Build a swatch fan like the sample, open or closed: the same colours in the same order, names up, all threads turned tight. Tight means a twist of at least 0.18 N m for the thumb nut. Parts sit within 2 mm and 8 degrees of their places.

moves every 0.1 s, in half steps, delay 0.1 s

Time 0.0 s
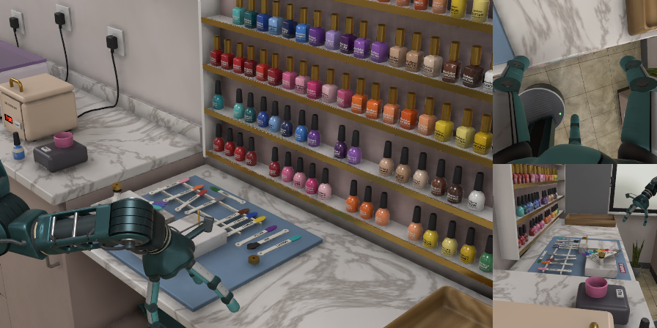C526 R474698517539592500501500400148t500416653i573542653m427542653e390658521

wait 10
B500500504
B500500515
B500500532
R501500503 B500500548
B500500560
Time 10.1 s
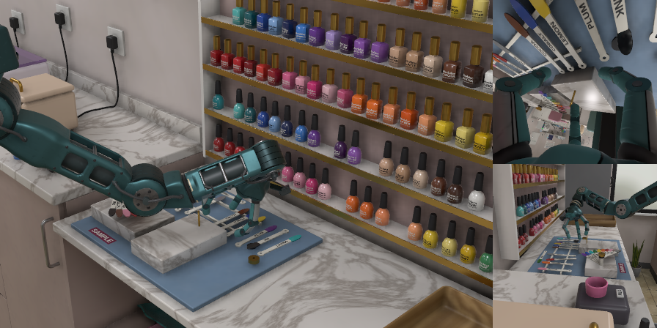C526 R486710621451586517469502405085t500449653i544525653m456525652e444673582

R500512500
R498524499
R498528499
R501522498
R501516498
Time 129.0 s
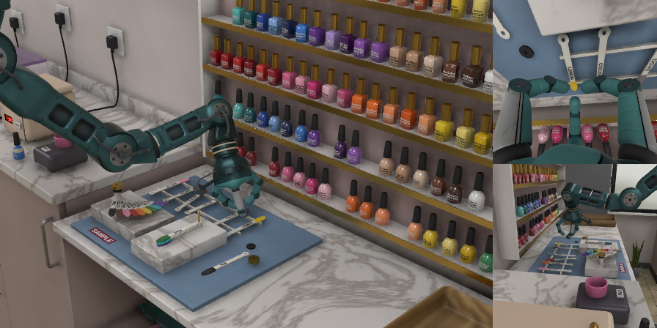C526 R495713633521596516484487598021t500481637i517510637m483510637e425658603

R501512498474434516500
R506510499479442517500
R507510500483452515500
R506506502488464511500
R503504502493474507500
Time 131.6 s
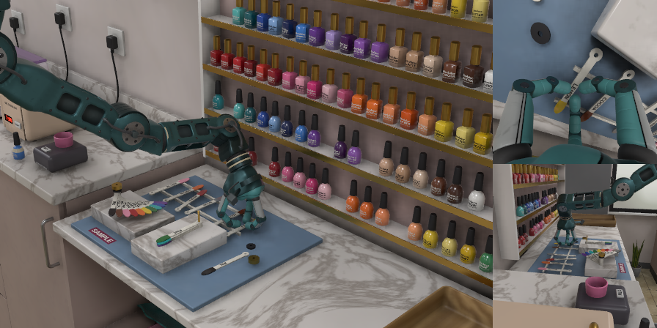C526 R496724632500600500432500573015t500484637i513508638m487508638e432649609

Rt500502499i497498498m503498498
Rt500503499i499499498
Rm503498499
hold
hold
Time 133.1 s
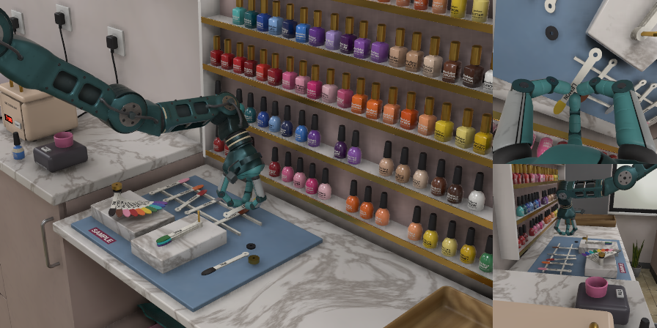C526 R496710632500600500432500573010t500484637i511506636m489506636e431637608

R500458500e500458500
R500460500e500458500
R500460500e500460500
R500462500e500460500
R500462500e500460500
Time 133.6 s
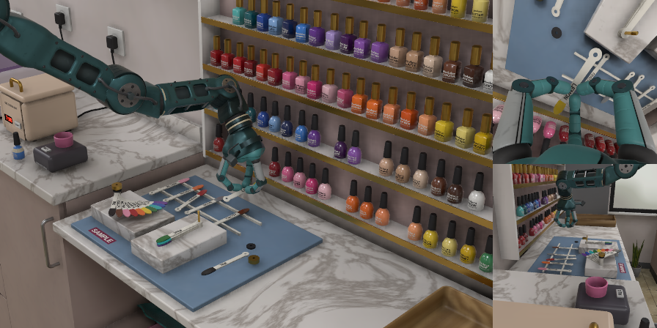C526 R496699632500600500432500573010t500484637i511506636m489506636e431627608

R500464500e500458500
R500474500e503454502
Re503470502
hold
hold
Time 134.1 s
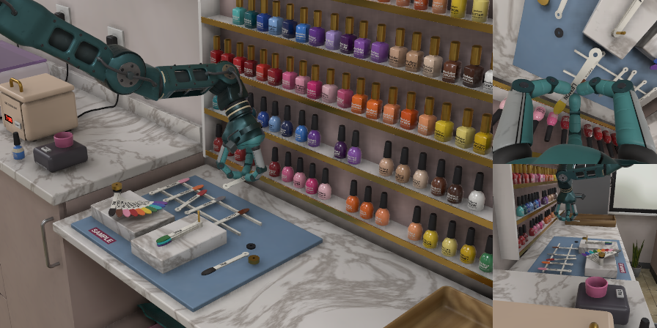C526 R496692632500600500432500573010t500484637i511506636m489506636e432616609

hold
hold
R500502500503506499500
R499504497505516496500
R501508496506528495500
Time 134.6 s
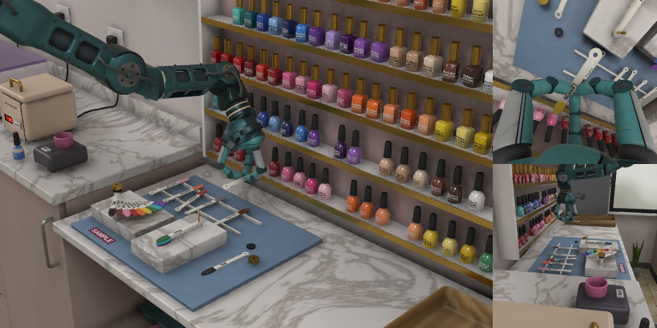C526 R496692632500600500433500574010t500484637i511506636m489506636e432617609

R499514494508538491500
R502516494511550488500
R500522490515560486500
R498520489520566485500
R496524485524568483500
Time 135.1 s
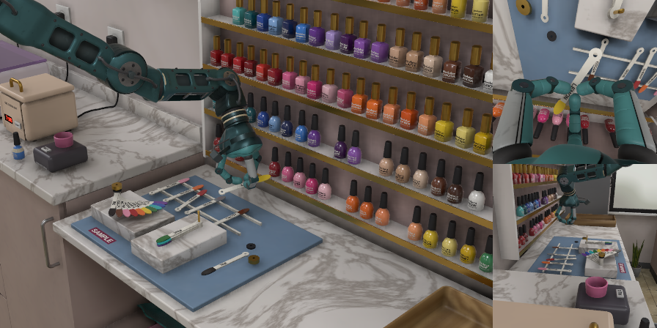C526 R496696631510599507464497593010t500484637i511506636m489506636e432616608

R493520483527568482500
R488518482529566483500
R483512479533564484500
R478510475535562485500
R473508472537562489500
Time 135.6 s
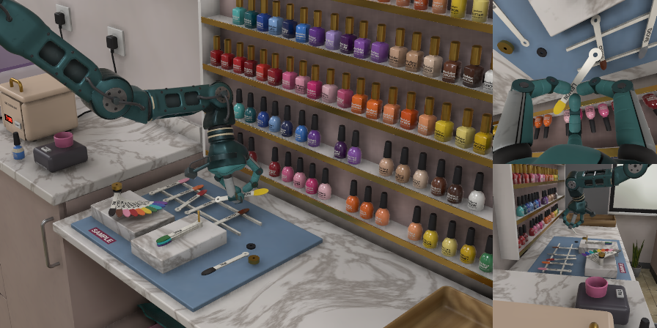C526 R495701627533593518519474595010t500484637i511506636m489506636e424629599

R470506470539564493500
R471504468538564497500
R471504468537564503500
R471502468534564511500
R468502468530564521500
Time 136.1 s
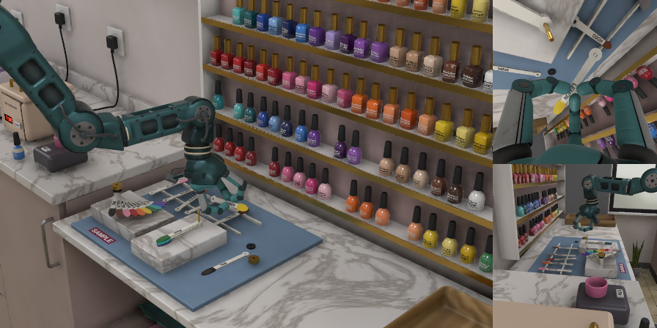C526 R488702619550584523562447558010t500484637i511506636m489506636e411641587

R468500468526564525500
R470500470523564530500
R469502471520564534500
R469502474519564533500
R468504476516564533500
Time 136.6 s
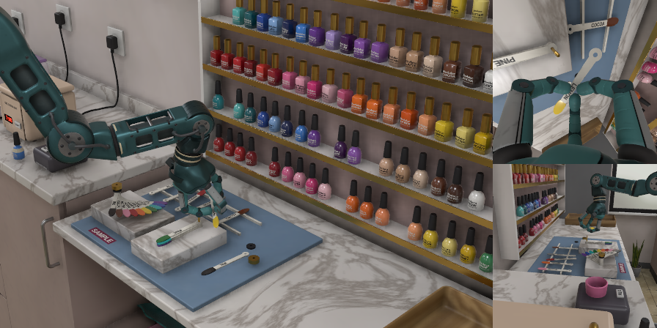C526 R479702611542589516591458501010t500484637i511506636m489506636e409643581

R467506477510564534500
R464506482507564536500
R464504489504562537500
R463504497500552534500
R465504505497540532500
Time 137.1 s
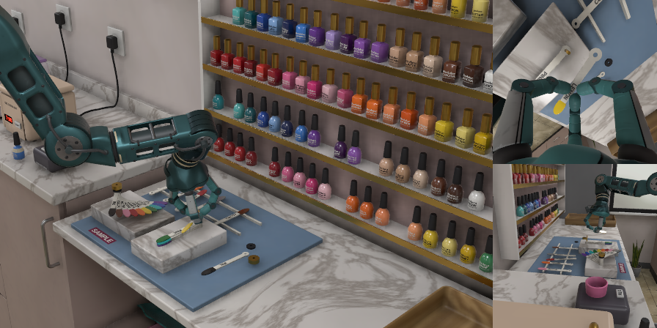C526 R470704606519598507584487447010t500484637i511506636m489506636e409643578

R470504511497528529500
R479502512497518522500
R490500508499508512500
hold
hold
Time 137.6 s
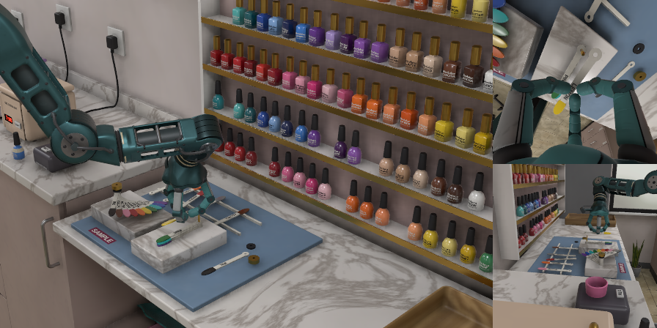C526 R463704608499600502570502429010t500484637i511506636m489506636e412642578

hold
R492502502
R483506503
R482508502
R487506501
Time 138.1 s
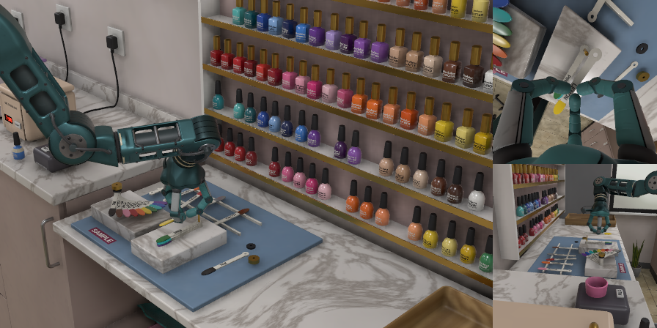C526 R461705608499600502570503429010t500484637i511506636m489506636e411642578

R492506502
hold
R500502500
hold
hold
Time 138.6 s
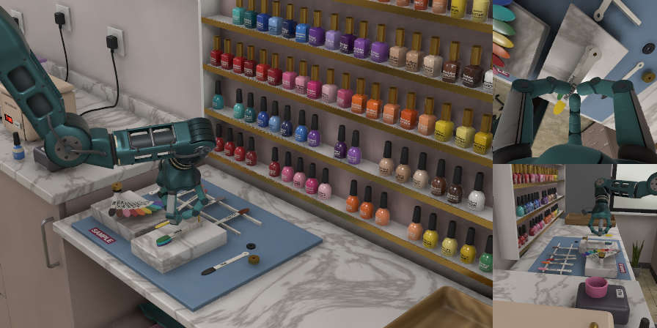C526 R459706609499600502570503429010t500484637i511506636m489506636e409643578

hold
R500502500
R500506500
R500506500
R500504500
R500502500
hold
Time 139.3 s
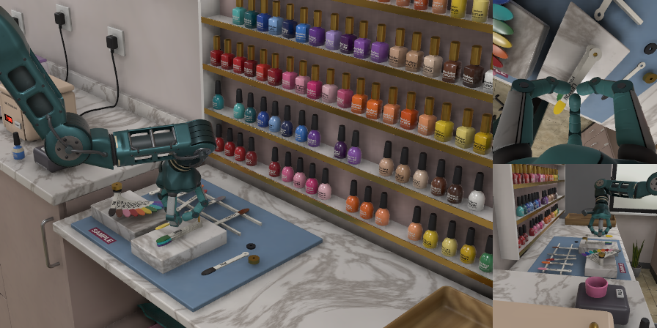C526 R459707609499600502570503429010t500484637i511506636m489506636e409643578

hold
R500510500
R500522500
R500526500503500499500
R498524499504500501500
R498522499
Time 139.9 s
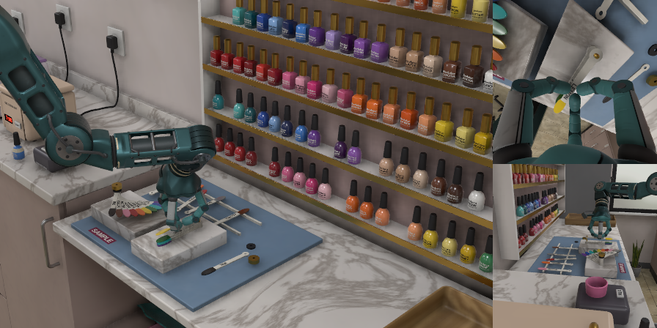C526 R459711609499600503570503429010t500484637i510506636m489506636e409643578

R498518499
R498512499t500501499i501501500m499500499
Rt500499500i504502501m496502500
Rt500497501i506503501m494503501
Rt500497501i506503501
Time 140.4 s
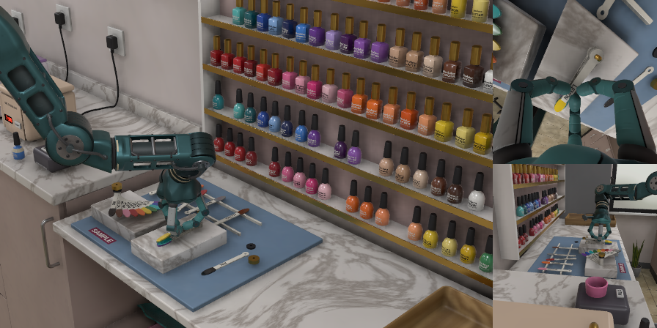C526 R459713609499600505570504429010t500484636i510506635m489506635e410642578

hold
hold
hold
hold
hold
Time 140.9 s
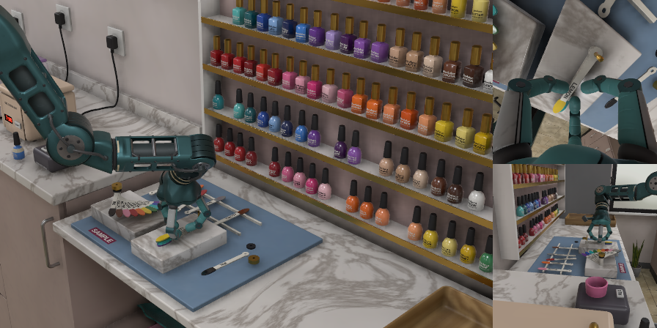C526 R459714608498600504570504429021t500481636i516510636m484509637e410643578

hold
R500486500
R500470500501500498500
R499458504505502489500
R498454513513504477500
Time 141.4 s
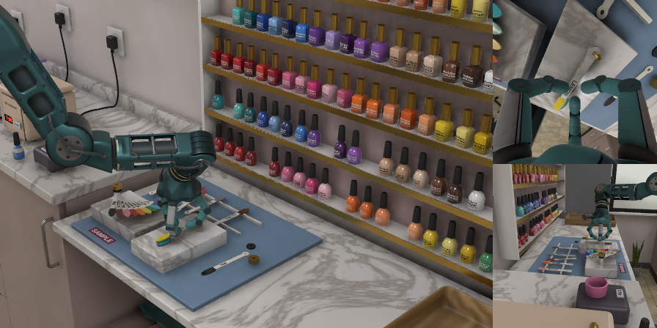C526 R459712608499600505570504429021t500481636i517510636m484509637e409643578

R494454533523506460500
R492454558532506447500
R488456587536504445500
R490458610537500450500
R493460622527496472500
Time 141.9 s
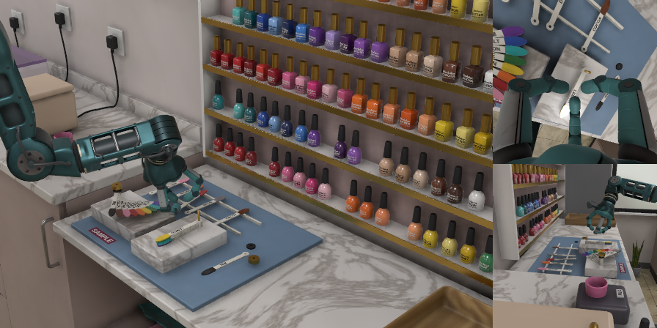C526 R459700620533591524567495426022t500481636i517510636m484509637e389649574

R500464626512492496500
R504464632494492523500
R503466633477494540500
R502466623465498547500
R498468608461502546500
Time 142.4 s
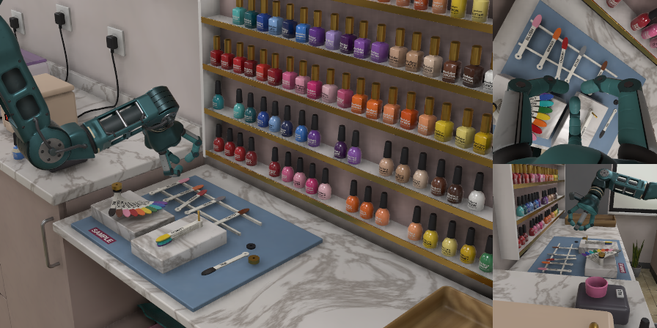C526 R458690652531590530570500429022t500481636i517510636m484509637e399645585

R495472584465502537500
R496476565473502528500
R498484542482502519500
R498488528488502511500
R498494513
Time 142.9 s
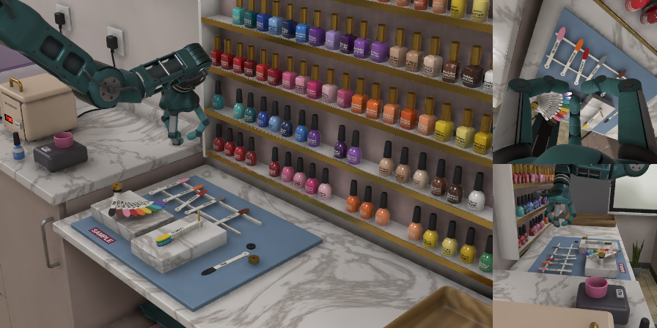C526 R457684673502600503569501427022t500481636i517510636m484509637e421624612

R498498506499500502500
hold
hold
hold
R501506498
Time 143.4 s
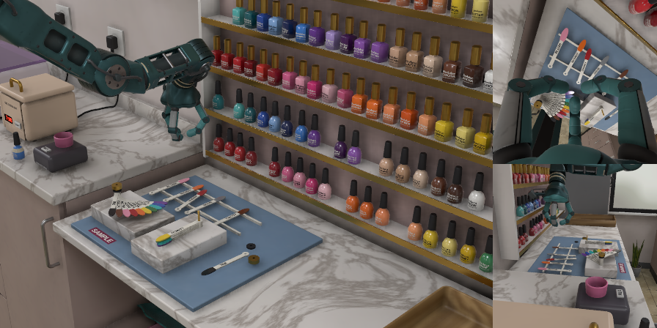C526 R457683674500600500569500427022t500481636i517510636m484509637e422621615

R501518498e498518499
R500534500e498536499
R498548499e498548499
R500554500e500544500
R500554500e502542501
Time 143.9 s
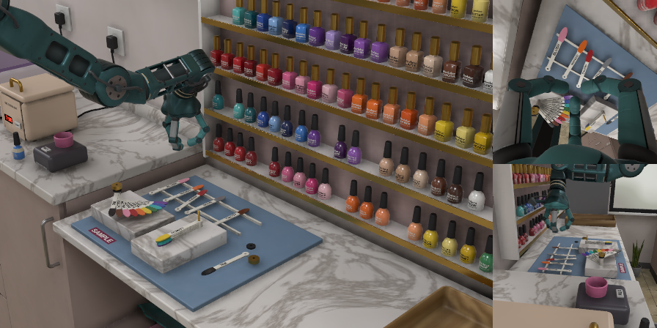C526 R457691674500600500569500427022t500481636i517510636m484509637e422626615

R502548501e502542501
R500542500e500544500
R500542500e498544499
R500542500e498544499
R500544500e500544500
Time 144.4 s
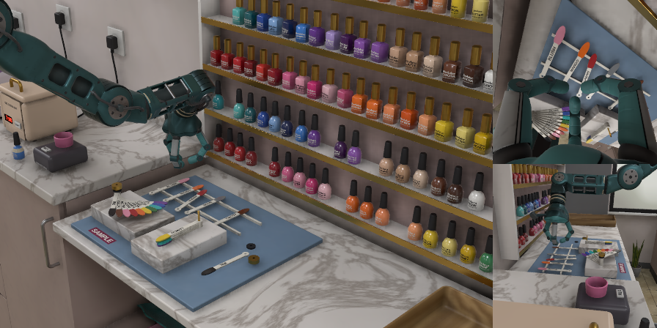C526 R457702674500600500569500427022t500481636i517510636m484509637e422637615

R500542500e500544500
R500542500e500544500
R500540500e500544500
R500534500e498546499
R500522500e498536499
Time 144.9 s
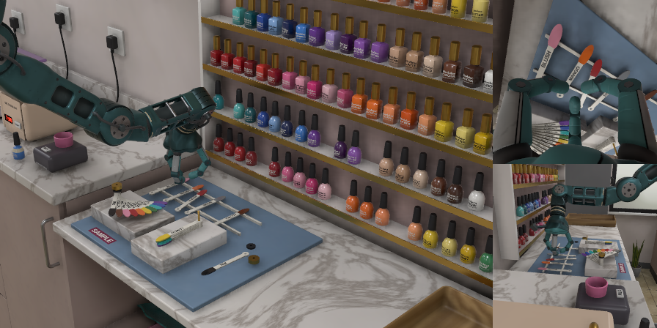C526 R457714674500600500569500427022t500481636i517510636m484509637e422649615

hold
hold
hold
hold
hold
R500514500
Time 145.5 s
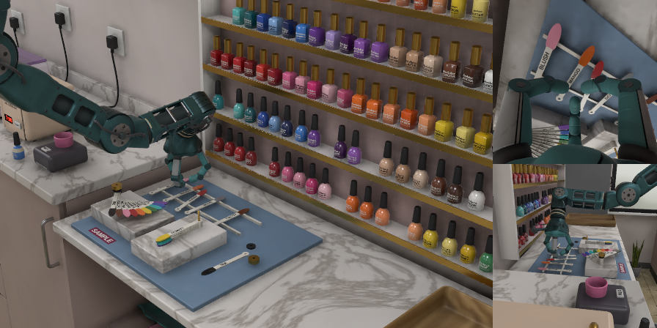C526 R457716674500600500569500427022t500481636i517510636m484509637e422653615

R502526501
R502532501
R502528501498500499500
R500524500
R499518502
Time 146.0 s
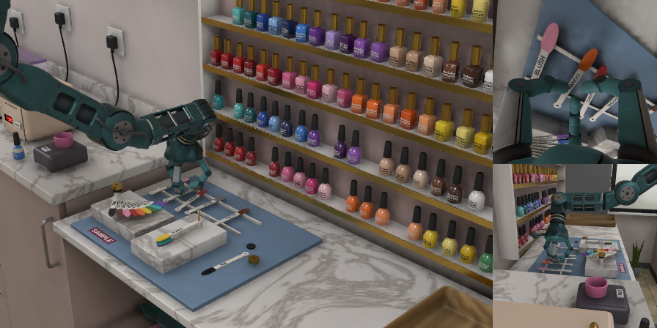C526 R457722674500600500569500427022t500481636i517510636m484509637e423651616

R500514500
R500508500
hold
hold
Rt500503500i498499500m503498500
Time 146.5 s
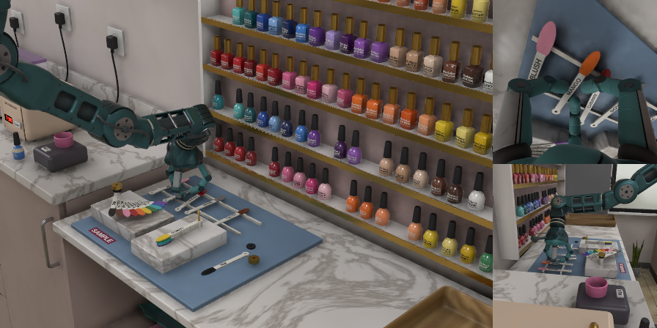C526 R457725674500600499569499427022t500481636i517510636m484509637e424650617

Rt500505500i496498500m505497500
Rt500505500
Rt500504500i496498500m505497500
R500502500t500499500i496497500m500500499
Ri495497500
Ri495497499
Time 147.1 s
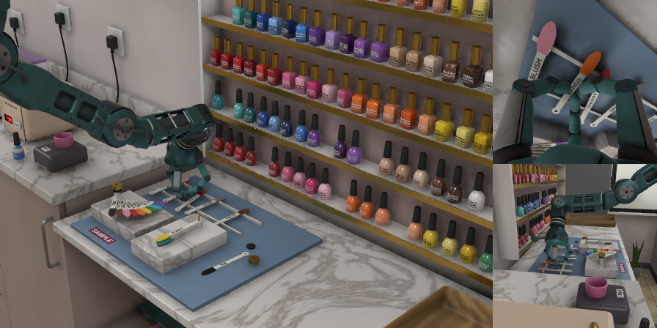C526 R457724674500600499569499427014t500484637i514508637m487507638e424650617

Ri495497499
Rt500502499i498499498m502499499
hold
hold
hold
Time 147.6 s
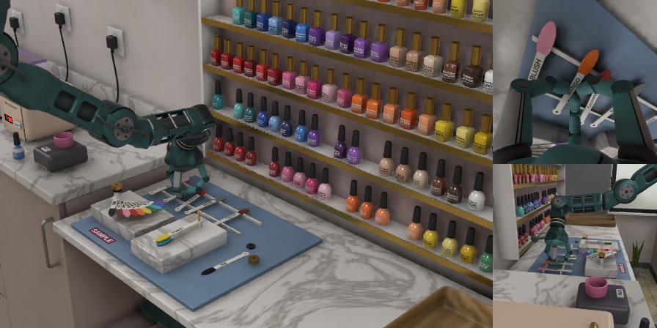C526 R457725674500600499569499427012t500483636i510506637m488507636e424650617

R500488500
R500476500501498498500
R505464496505488493500
R508460491509474487500
R516460487512458479500
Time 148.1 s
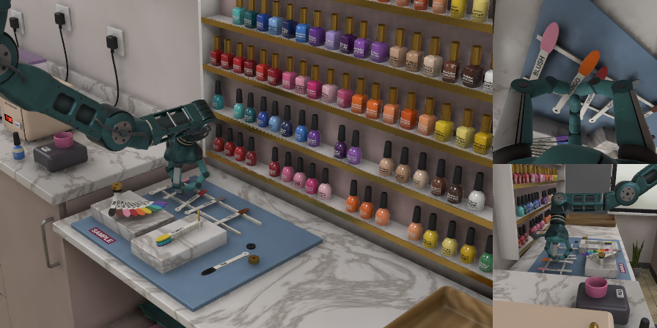C526 R457721674502600501571499429012t500483637i510506636m488507636e422653615

R520466482515446471500
R522472479516438467500
R525478478513436463500
R526484479509438462500
R526486479506438460500
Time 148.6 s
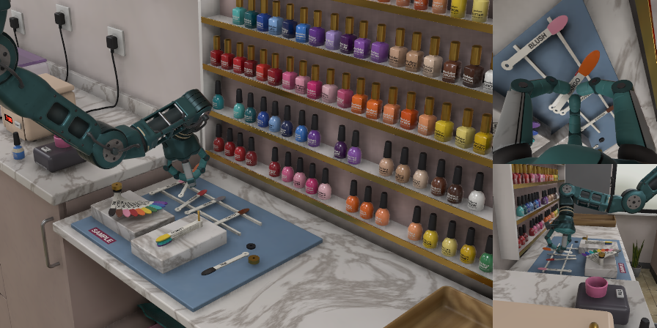C526 R463712670522596519593484468012t500483637i510506636m488507636e418660609

R526490479501438460500
R525494478496438456500
R522496479492440455500
R517496475486440456500
R514494473481442457500
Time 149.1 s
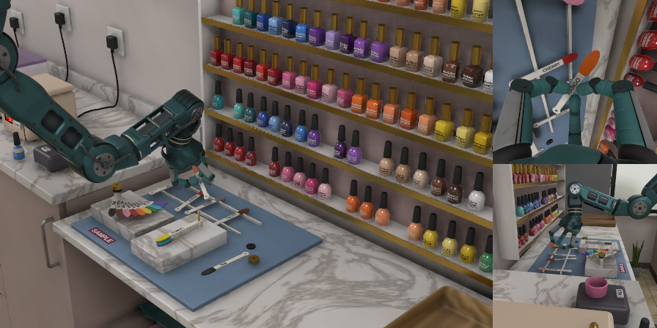C526 R470709665540584537585451519012t500483637i510506636m488507636e414666604

R511494471478442458500
R506494467473442462500
R502490465469442464500
R499488463464442468500
R496488461461442473500
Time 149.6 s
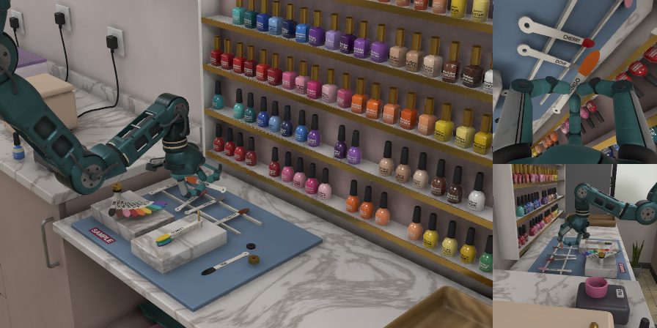C526 R473707657547577544542437565012t500483637i510506636m488507636e407671600

R492488458457442478500
R489486453455442484500
R482486449454442490500
R477488445453442494500
R472488439451442500500
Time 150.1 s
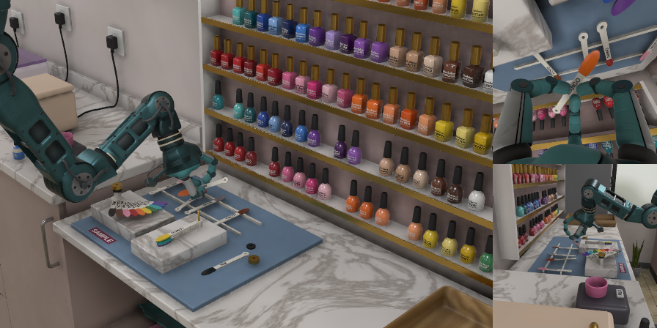C526 R470704645540584537491464593012t500483637i510506636m488507636e403674597

R466490430451444507500
R460490424454446514500
R458496417457448519500
R464502419465454522500
R473510423470464526500
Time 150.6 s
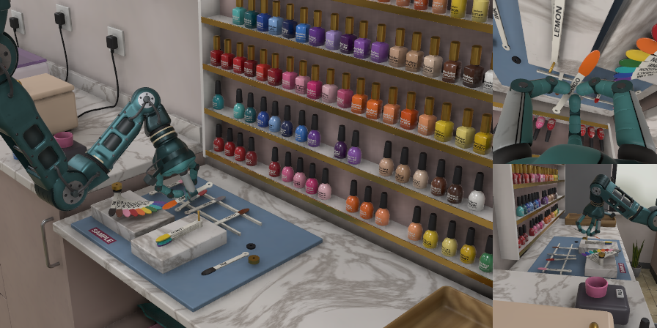C526 R461702627520597515447497585012t500483637i510506636m488507636e399676592

R487514442477476523500
R497516459484486520500
R502510480
R502504494497500505500
R500500500
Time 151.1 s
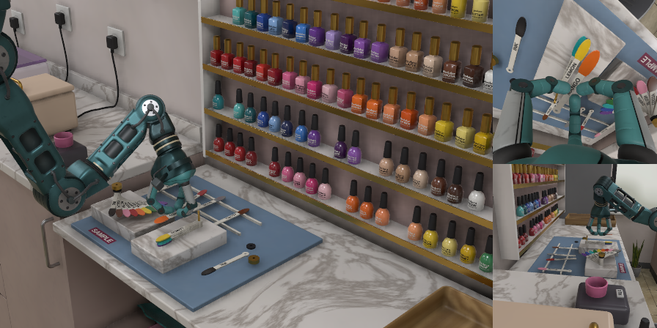C526 R457705613500600500431500572012t500483637i510506636m488507636e399677588

hold
hold
hold
R501502496
R501504491
R501504488
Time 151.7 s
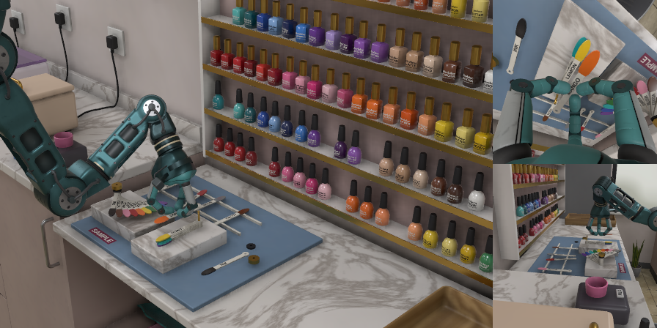C526 R457705613500600500431500573012t500483637i510506636m488507636e399677588

R501504491
R501504496
R501504498
hold
R500502500
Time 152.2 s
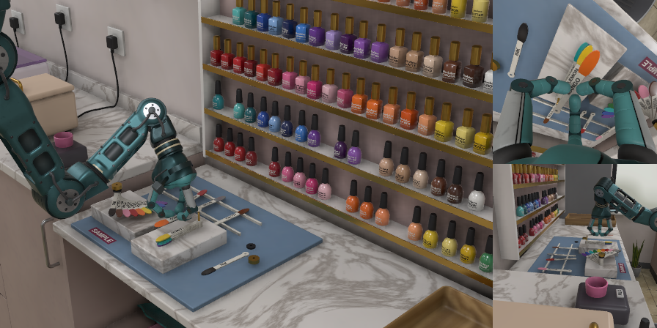C526 R457706611500600500431500573012t500483637i510506636m488507636e398677587

hold
hold
R500500500500498500500
R501500498
hold
hold
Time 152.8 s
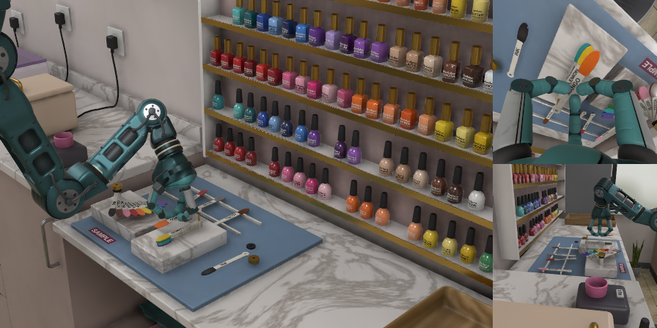C526 R457706611500600500431500572012t500483637i510506636m488507636e398678587

hold
hold
R500502500
R500504500
R500506500
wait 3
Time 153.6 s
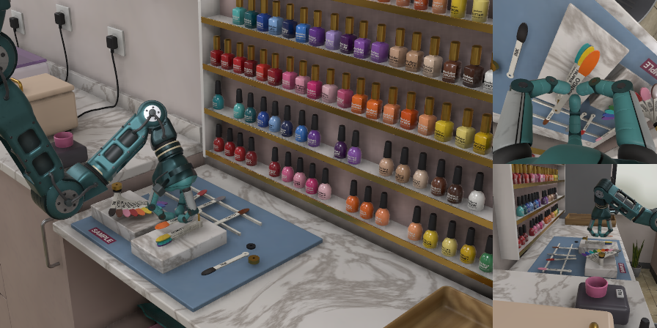C526 R457707611500600500431500572011t500483637i510506636m488507636e398678587

R500510500501500498500
R500520500502498497500
R500524500501498496500
R500522500501498496500
R500520500502498497500
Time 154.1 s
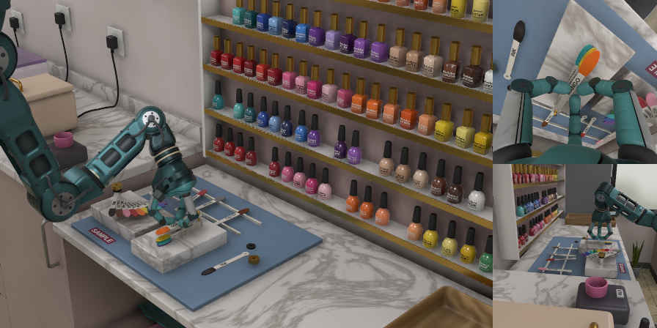C526 R457711611502600500430501572011t500483637i510506636m488507636e396678585

R500516500502498497500
R501510498t500501499i501500499m499500500
Rt500499500i504502500m497502501
Rt500498500i506503501m495503501
Ri506503501
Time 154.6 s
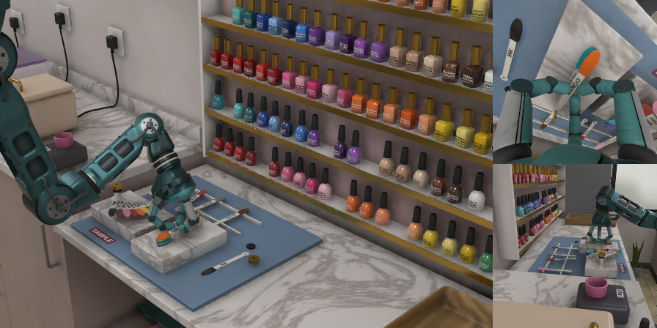C526 R457714610504600501429502571013t500483636i511506636m488507636e394679584

hold
hold
hold
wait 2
R500486500
R499472504501500498500
